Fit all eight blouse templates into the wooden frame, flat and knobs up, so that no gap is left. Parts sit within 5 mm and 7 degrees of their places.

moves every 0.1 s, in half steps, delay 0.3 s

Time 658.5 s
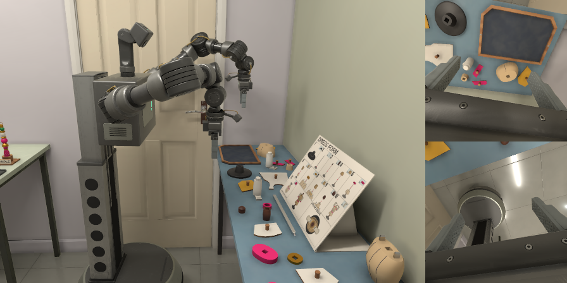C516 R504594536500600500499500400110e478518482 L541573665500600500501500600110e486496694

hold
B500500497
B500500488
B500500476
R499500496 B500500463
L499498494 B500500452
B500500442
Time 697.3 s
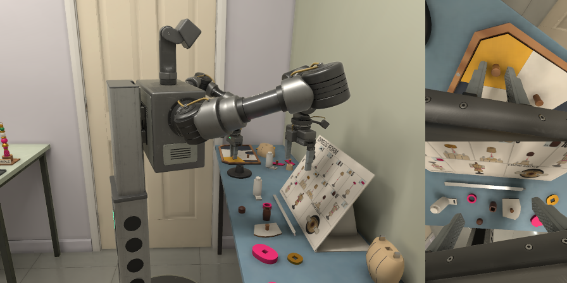C516 R577594511500600500536500407110e572518451 L532644660500600500463500593035e485547687

L533458434504532487500e532470479
L531466436501528492500
L522478453501520496500
L513484470500512498500
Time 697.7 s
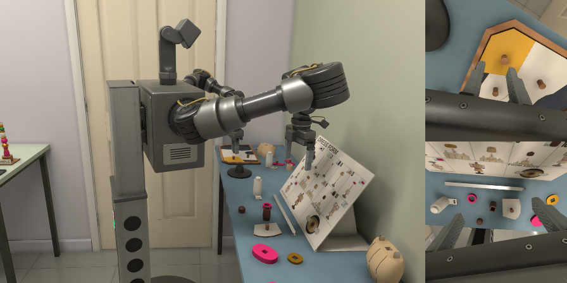C516 R577594511500600500536500407110e572518451 L534635655508600502473500596035e485542687

L506492487500506500500
hold
L500500498
hold
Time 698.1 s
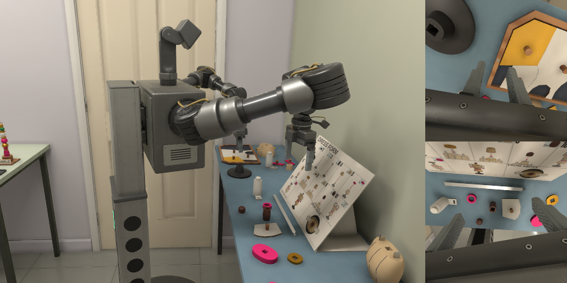C516 R577595511500600500536500407110e572518451 L539630646512599502487499599035e490538683

hold
B500500496
B500500483
B500500464
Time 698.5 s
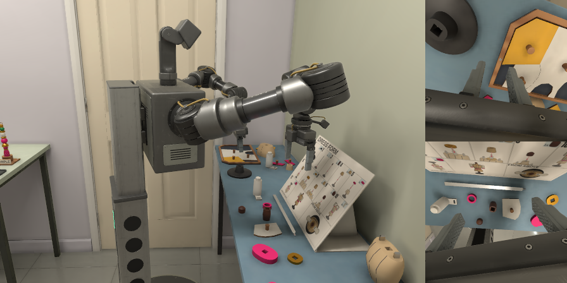C516 R577594511500600500536500407110e572518451 L539629645512599502488500599035e491538683

R501500496 L503500496 B500500447
R501502492 B500500436
B500500431
R498500498 L500498498 B500500434
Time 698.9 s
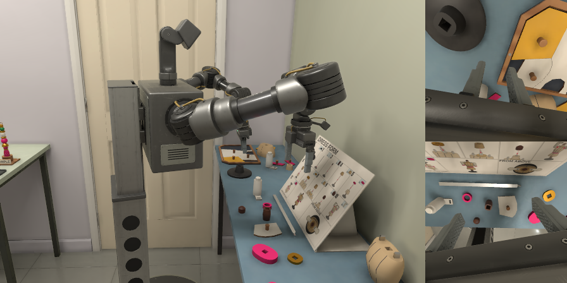C516 R575594504500600500530500405110e568518446 L546630639512599501494500600035e498538681

B500500444
B500500457
L499500504 B500500475
L497500504
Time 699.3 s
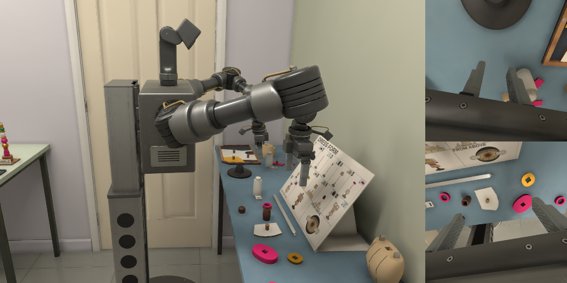C516 R566595479500600500511500401110e549518425 L564629618512599499513499599035e524538669

R501498504 L497502506
R501498506
hold
hold
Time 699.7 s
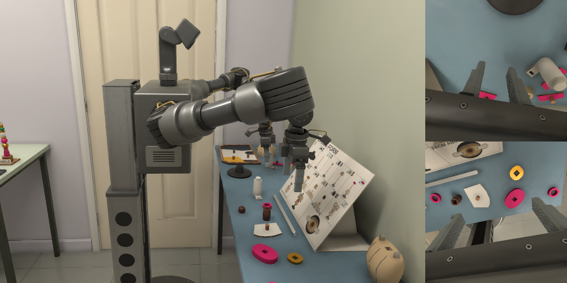C516 R563595472500600500505500400110e539518417 L569629611512599498519499598035e535538662

L500498498
hold
hold
hold
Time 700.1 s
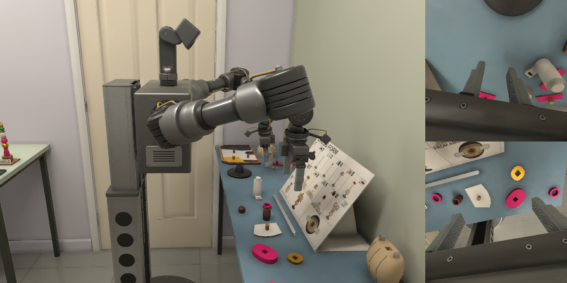C516 R563594473500600500505500400110e540518417 L568630612512599498519500598035e534538663

hold
hold
L511502498500498500500
L527504496500496500500
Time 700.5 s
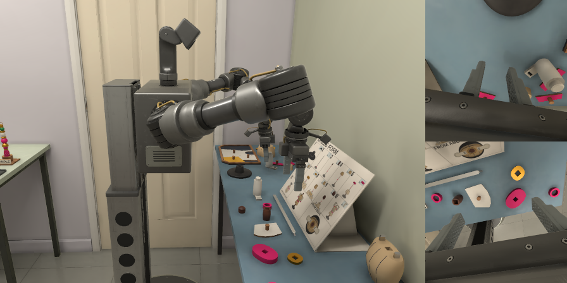C516 R563594473500600500505500400110e540518417 L568629612512599498519500598035e534538663

L556510491500492500500
L581516485500486500500
L609522479500480500500
L623524478500476500500e556516420
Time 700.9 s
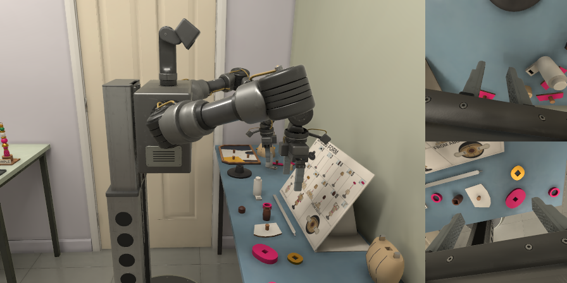C516 R563594473500600500505500400110e540518417 L572630611512599498517500598035e535538662

L627526478500476498500
L621526479500476498500
L602526482500480498500
L581524485500484498500
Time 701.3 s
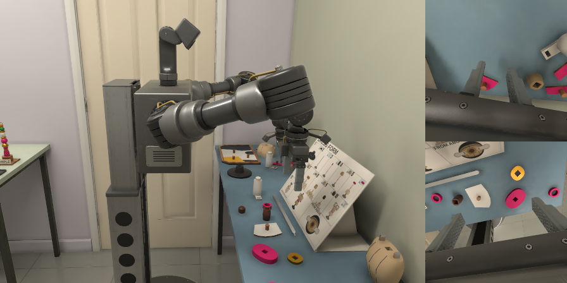C516 R563594473500600500505500400110e540518417 L592634608511599500505500600035e544542651

L554520491
L531516495500496498500
L514510500500498498500
hold
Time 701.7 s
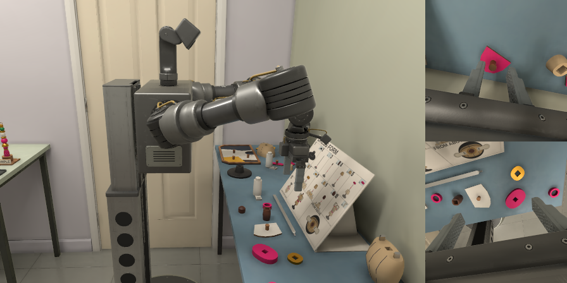C516 R563594473500600500505500400110e540518418 L609638604511599501493500600035e552547634

hold
hold
L500506498500500500495
L500516500500500500491
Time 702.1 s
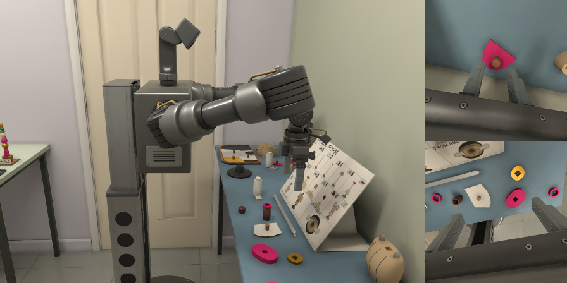C516 R563594473500600500505500400110e540518417 L613641604512599501491500600035e554549629

L498526500
L500530500500500500491
L500526500
L500522500
hold
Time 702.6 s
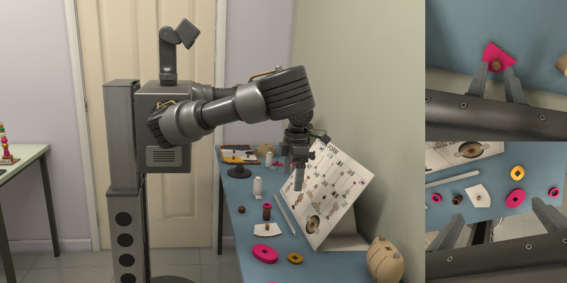C516 R563594473500600500505500400110e540518417 L613643604512599501491500600026e554551629

hold
hold
L500500500500500500476
hold
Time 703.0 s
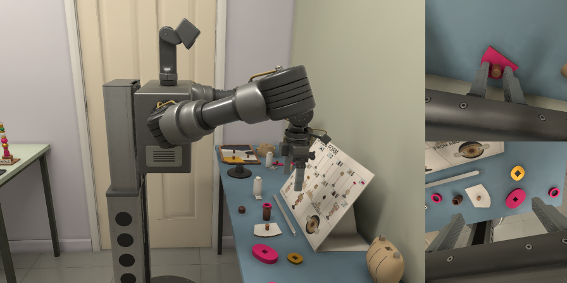C516 R563594473500600500505500400110e540518417 L613648604512599501491500600024e554554628

hold
hold
hold
hold
L500488502
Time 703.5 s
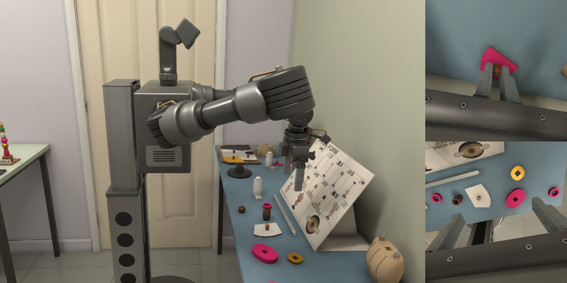C516 R563594473500600500505500400110e540518417 L613648604512599501491500600013e554554628

L500472502
L500444502500504500500e497456508
L495422503500514500500
L487404516500532500500
L474402534500552500500
L460412560500566500500
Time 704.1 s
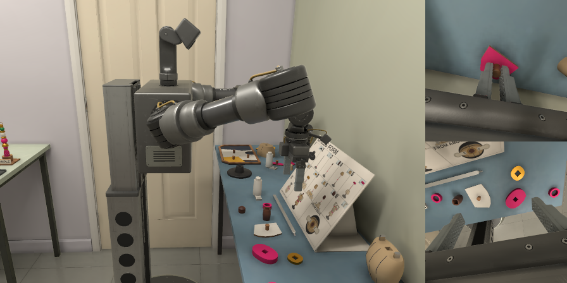C516 R563594473500600500505500400110e540518417 L613644604512599501491500600012e554551629

L449430575500570502500
L443450586500572502500e441448588
L441464588500576502500e440456579
L439476587500578500500e439466575
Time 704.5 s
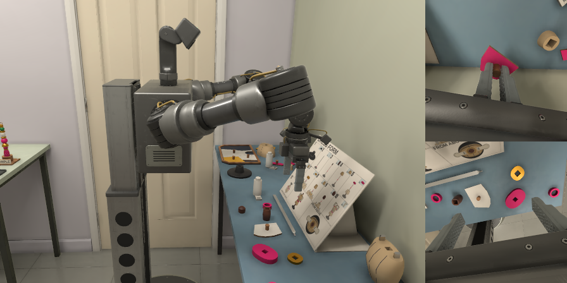C516 R563595473500600500505500400110e540518417 L609625609513599498521499598012e549537639

L439482587500578500500e439482573
L439490587500578500500e442496570
L441494590502578500500e446498560
L441498588502578500500e449506554
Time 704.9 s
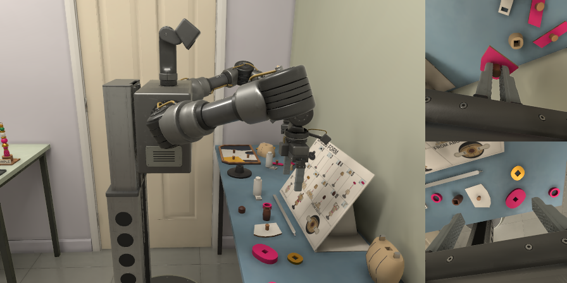C516 R563594473500600500505500400110e540518417 L598618626510599492564500577012e538529655

L441498586502578500500e450506549
L439500587500580500500
L439504589500580502500
L439508591500580502500
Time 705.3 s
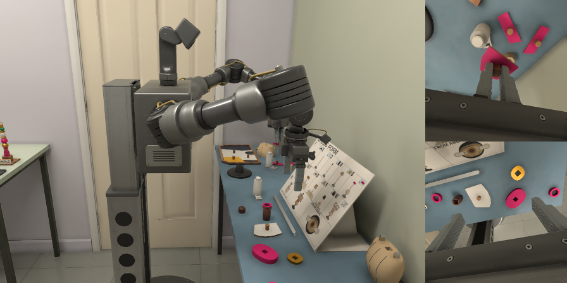C516 R563594473500600500505500400110e540518417 L587616642505599489593499536012e527528667

L441512590502578500500e461504530
L440518592502578500500e461510530
L439524591500578500500e463516528
L439536591500576500500e467526527
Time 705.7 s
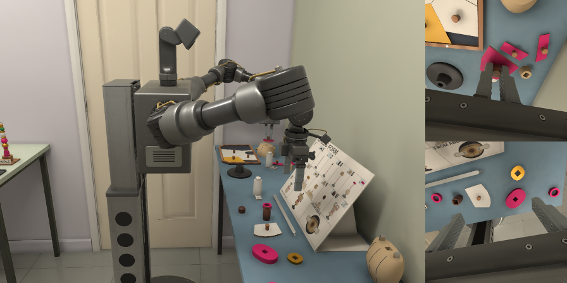C516 R563594473500600500505500400110e540518417 L576617659498599487599500486012e518529675

L443550586500574500500e471534526
L454568572502568500500e485546520
L465582553502560500500e489554516
L481582531500540500500e498556510
